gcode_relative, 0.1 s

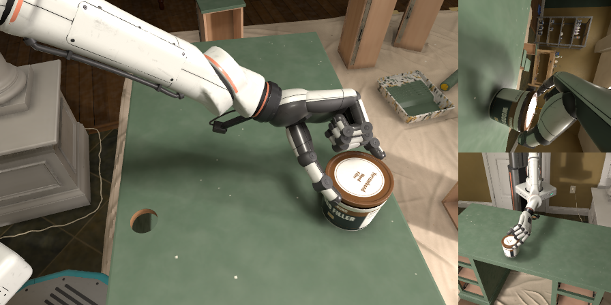R 573 -548 886, -25 -79 -56, 95 -30 0, 76, tips 22 1 177, 21 133 178, 9 64 89, -14 60 80, -31 59 72. Camera 151 -553 1388, 55 34 -77, 49 -87 -4

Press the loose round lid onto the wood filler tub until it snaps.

G91 G1 X-0.4 Y-0.4 Z-1.0 A0.0 B0.3 C0.0 S60.9
